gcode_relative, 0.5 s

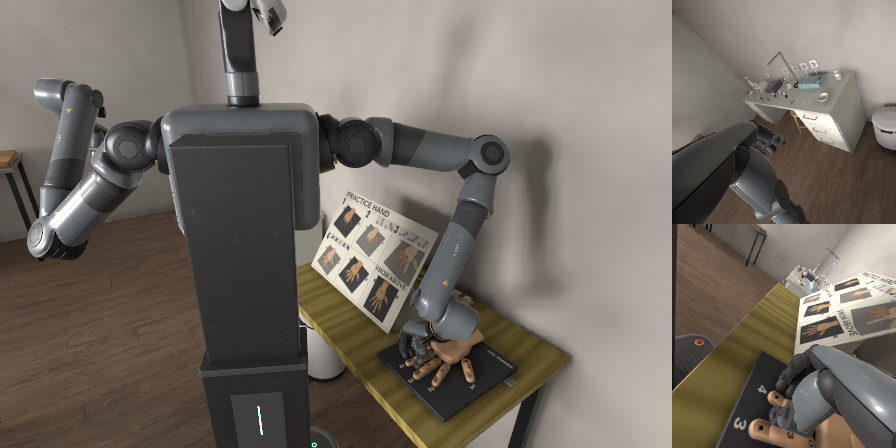R -47 -368 31, -1 0 -100, 96 29 -1, 22, tips 17 27 123, 25 66 124, 6 66 124, -13 40 66. L 373 450 441, 0 0 -100, -100 0 0, 96, tips 17 13 122, 29 -106 123, 6 -107 125, -18 -107 121. Base. Camera -716 -105 716, 91 -9 -42, -10 -99 0

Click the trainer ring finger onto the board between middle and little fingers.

T1 G91 G1 X1.5 Y0.2 Z-0.3 A0.0 B0.0 C-1.6 S10.1
T1 M100 (thumb) 0.6 6.6 -2.0
T1 M100 (index) -0.1 -2.1 0.0
T1 M100 (middle) 0.0 -4.3 -0.7
T1 M100 (ring) 0.0 0.0 -1.1
